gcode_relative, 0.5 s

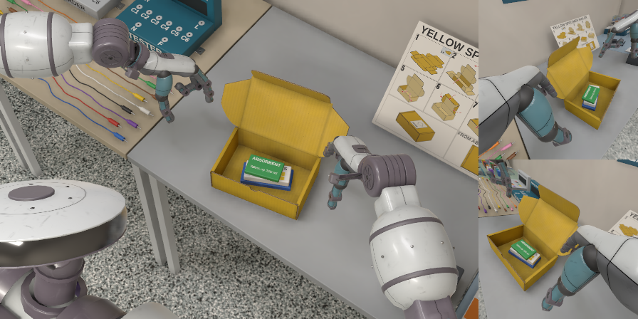R 714 -172 168, -12 23 -97, 80 60 4, 77, tips 22 -8 154, 22 124 154, 9 54 93. L 666 201 194, -11 -37 -92, -92 39 -4, 58, tips 21 -4 153, 21 -111 155, 9 -54 93. Base. Camera -56 -478 1483, 44 32 -84, 59 -81 0

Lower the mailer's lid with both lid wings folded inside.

T1 G91 G1 X17.8 Y-20.8 Z18.8 A4.3 B2.6 C1.5 S77.7
T2 G91 G1 X0.0 Y0.0 Z0.0 A0.0 B0.0 C0.0 S57.9
